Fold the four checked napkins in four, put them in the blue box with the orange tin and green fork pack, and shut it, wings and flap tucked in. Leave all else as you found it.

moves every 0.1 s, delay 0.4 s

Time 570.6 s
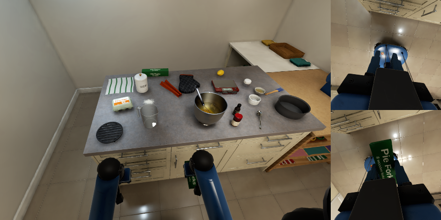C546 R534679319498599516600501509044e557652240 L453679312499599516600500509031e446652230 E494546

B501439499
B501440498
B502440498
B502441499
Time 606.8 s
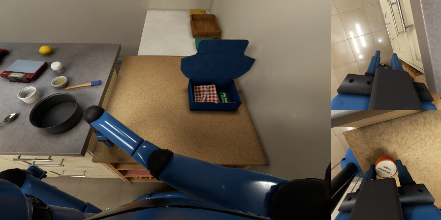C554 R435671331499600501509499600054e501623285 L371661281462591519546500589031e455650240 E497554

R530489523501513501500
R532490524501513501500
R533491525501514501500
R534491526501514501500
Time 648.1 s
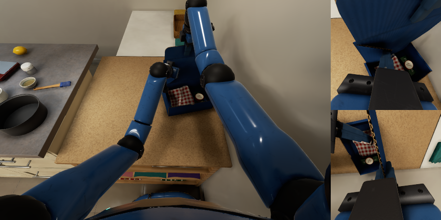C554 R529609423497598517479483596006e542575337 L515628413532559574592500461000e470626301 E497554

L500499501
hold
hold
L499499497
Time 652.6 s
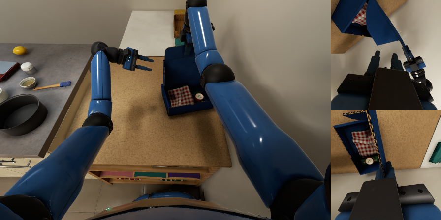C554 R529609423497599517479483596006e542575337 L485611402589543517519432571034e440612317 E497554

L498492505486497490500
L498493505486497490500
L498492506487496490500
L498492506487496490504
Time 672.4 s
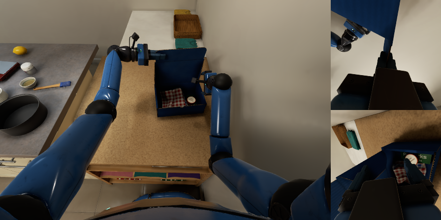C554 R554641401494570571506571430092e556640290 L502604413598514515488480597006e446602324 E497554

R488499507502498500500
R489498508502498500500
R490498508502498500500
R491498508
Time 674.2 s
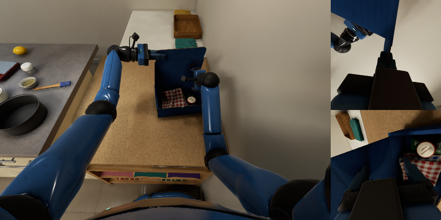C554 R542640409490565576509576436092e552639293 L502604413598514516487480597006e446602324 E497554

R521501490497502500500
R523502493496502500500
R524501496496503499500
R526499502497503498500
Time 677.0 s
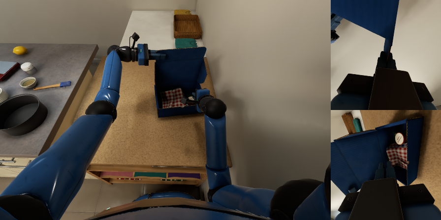C554 R538635372489559580507581442007e553649261 L502604413598514516487480597006e446602324 E497554

R498500491
R499500496
hold
hold
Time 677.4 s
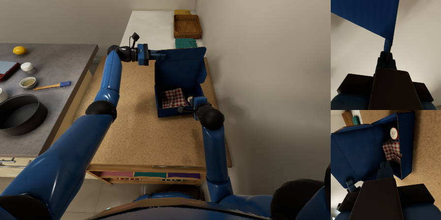C554 R535635363489558581507582443000e554650253 L502604413598514516487480597006e446602324 E497554

hold
hold
hold
R501500501
hold
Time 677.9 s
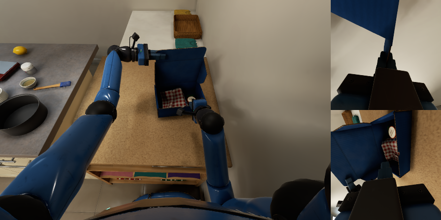C554 R534635361489558581507582443000e554650252 L502604413598514516487480597006e446603324 E497554

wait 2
L501501499501500500500
L502501497503500500500
L502502495505500500500
L502503493506500500500
L503503491507500500500
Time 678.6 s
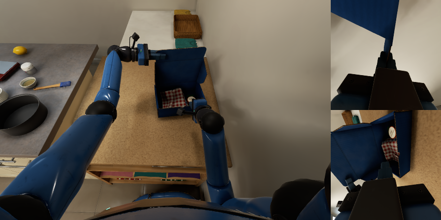C554 R534635362489558581507582443000e554650252 L502604413598514516487479597006e446603324 E497554

L503504490508500501500
L503504491509500501500
L502504491509500501500
L502505491509500501500
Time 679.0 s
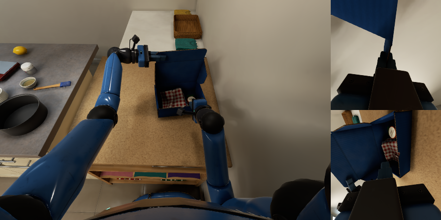C554 R534635362489558581507582443000e554650252 L502605410598514517487471595006e446608321 E497554

L502505491509500501500
L503505491509500501500
L503505491509500501500
L502506491510500501500
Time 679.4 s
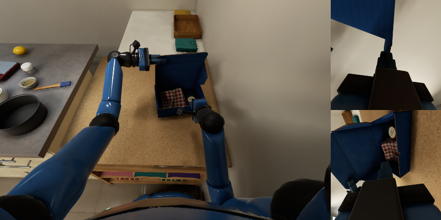C554 R534635362489558581507582443000e554650252 L503606405597513519488459590006e447615316 E497554

L502506492510500501500
L502506493509500501500
L502506493509500501500
L502506493510500501500
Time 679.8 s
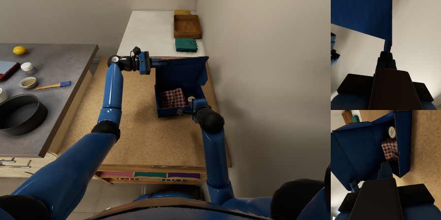C554 R534635362489558581507582443000e554650252 L504608401597512521489447584006e447620311 E497554

L502507493510500501500
L502507493509500501500
L502507493509500501500
L502507494509500501500
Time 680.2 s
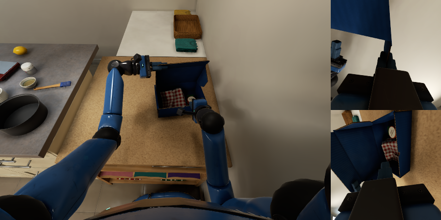C554 R534635362489558581507582443000e554650252 L504610397597511523490436576006e448625307 E497554

L502507494509500501500
L502508494510500501500
L502508494509500501500
L502508494508500501500
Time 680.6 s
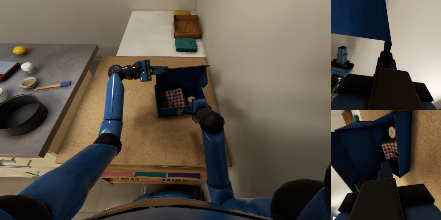C554 R534635362489558581507582443000e554650253 L505612394597510524491427567006e448628303 E497554

L502509493508500501500
L502510493508500501500
L502511492507500501500
L502513492506500501500
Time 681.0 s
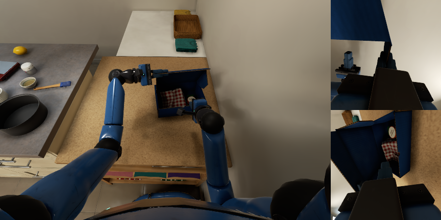C554 R534635362489558581507582443000e554650252 L505614391596508525492417556006e448631300 E497554

L502514492506500501500
L502516492505500501500
L502509495508500501500
L501507496508500501500
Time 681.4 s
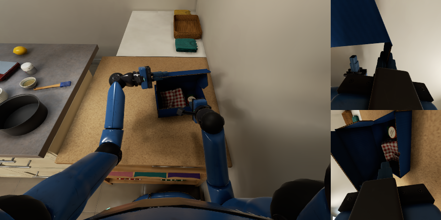C554 R534635362489558581507582443000e554650253 L505615388596506526494410542006e448634296 E497554

L501506497507500501500
L501504499505500500500
L500503499503500500500
L500502500502500500500
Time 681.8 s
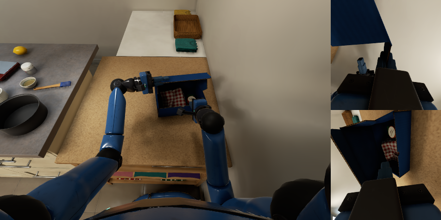C554 R534635362489558581507582443000e554650252 L506620385596505527496406534006e448637292 E497554

hold
hold
hold
L500501501502500500500
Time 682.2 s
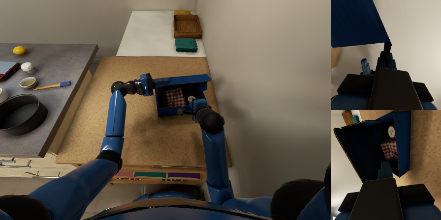C554 R534635362489558581507582443000e554650252 L506621384596504527496404529006e448637291 E497554

L500501500504500500500
L500503499505500501500
L500503498506500501500
L500504496508500501500
L500505496510499501500
L500505495510499501500
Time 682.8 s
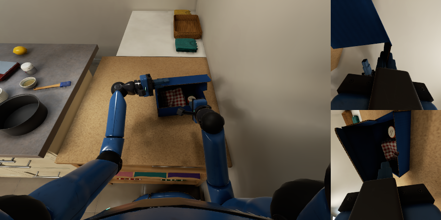C554 R534635362489558581507582443000e554650252 L506622383596504527497403525006e448638290 E497554

L500505495510500501500
L499505496510500501500
L499506496509500501500
L500506495509500501500
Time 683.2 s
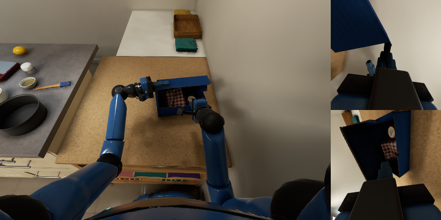C554 R534635361489558581507582443000e554650252 L506624381596502528498401514006e448639287 E497554

L500506495510500502500
L500506496510500502500
L500507496510500501500
L500507496510500501500
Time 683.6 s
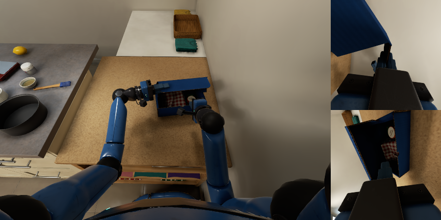C554 R534635362489558581507582443000e554650252 L506627379596500528500400501006e448641284 E497554

L500507496509500501500
L500506497509500501500
L500506497510500501500
L500507497510500502500
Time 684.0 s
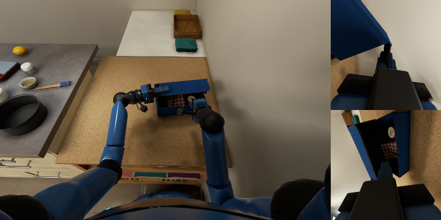C554 R534635362489558581507582443000e554650252 L507630378596498528502401486006e448642282 E497554

L500507497509500501500
L500507497509500501500
L500507497510500501500
L500507498510500502500
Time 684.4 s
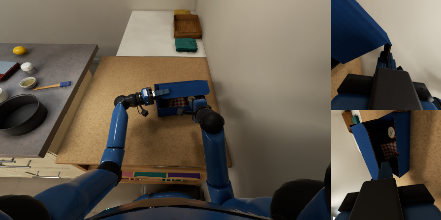C554 R534635362489558581507582443000e554650252 L507633376596496527504404473006e448642281 E497554

L500506498509500501500
L500506498509500501500
L500507498510500501500
L500507498510500502500
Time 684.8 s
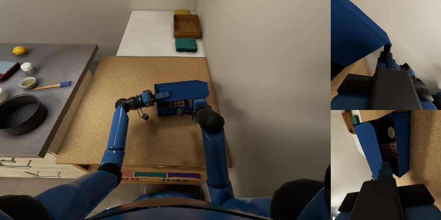C554 R534635362489558581507582443000e554650252 L507636375596494527505408461006e448643280 E497554

L500506498509500502500
L500506498508500501500
L500506499507500501500
L500504500506500501500
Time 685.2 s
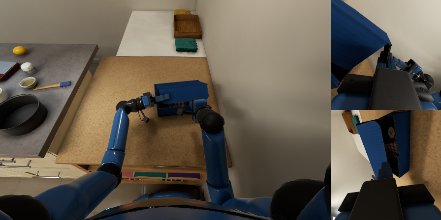C554 R534635362489558581507582443000e554650252 L507639374596492526507414449006e448643279 E497554

L500502500504500501500
hold
hold
L500500499501500500500
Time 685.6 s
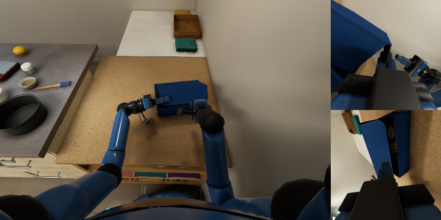C554 R534635362489558581507582443000e554650252 L507642374596491525508420441006e448643280 E497554

R500500500
R499500502
R499501505
R498501507
R497502508
R497503510501500500500
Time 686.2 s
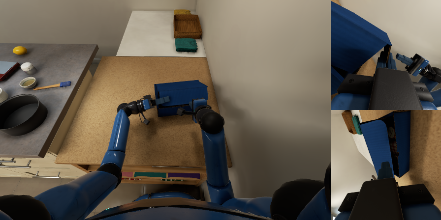C554 R534636362489558581507582443000e554650252 L507642374596491525508421440006e448643280 E497554

R498504510
R498505509
R498505509
R498505509
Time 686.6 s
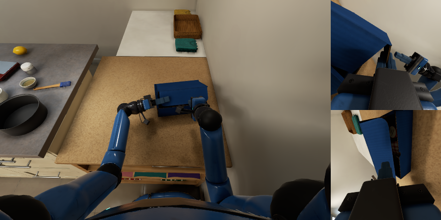C554 R533637366489557581507582443000e554650255 L507642374596491525508421440006e448643280 E497554

R498505509
R499506508
R499507506
R499507505 L500499500
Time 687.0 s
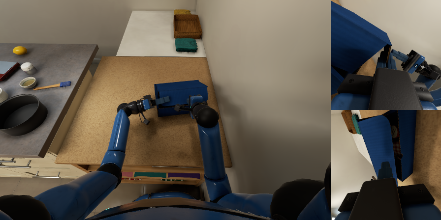C554 R532639370489557581507582443000e553650257 L507642374596491525508421440006e448643280 E497554

R499505504
R500503503
R500502502
hold
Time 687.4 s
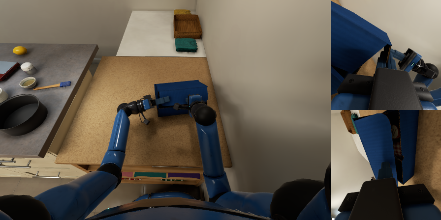C554 R532642373489557581507582443000e553650258 L507642374596491525508421440006e448643280 E497554

hold
hold
L500499499501500500513
hold
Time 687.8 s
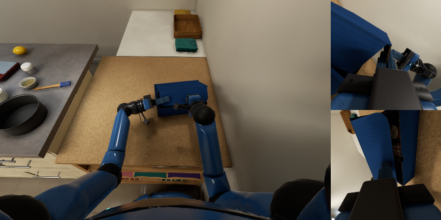C554 R531643374489557581507582443000e553650259 L507642374596491525508421440006e448643280 E497554

hold
L500499500
hold
hold
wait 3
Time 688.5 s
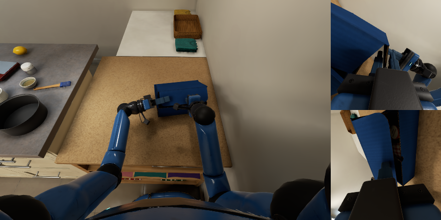C554 R532643374489557581507582443000e553650259 L507642374596491525508421439019e448643280 E497554

hold
hold
hold
hold
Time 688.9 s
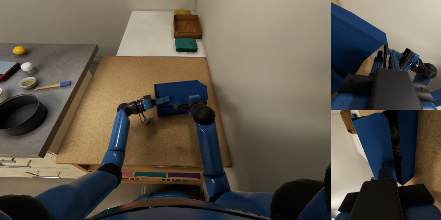C554 R531643374489557581507582443000e553650259 L507642374596491525508421439019e448643280 E497554

L496501499
L491502497
L484503495
L479503494
L476503494
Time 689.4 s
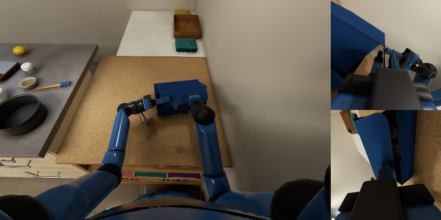C554 R531643374489557581507582443000e553650259 L506642374596491525508421439019e448643280 E497554

L477502494
L481501496
L486500498499500501495
L491498500496500504500
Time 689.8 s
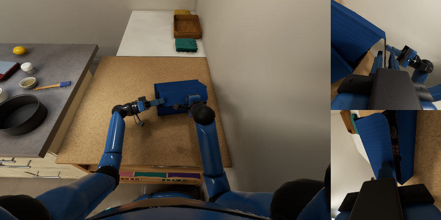C554 R532643374489557581507582443000e553650259 L498643371596491525508421439019e446644277 E497554

L495496502492499507490
L497492503490498509500
L498488503490498510494
L498485504490498511500
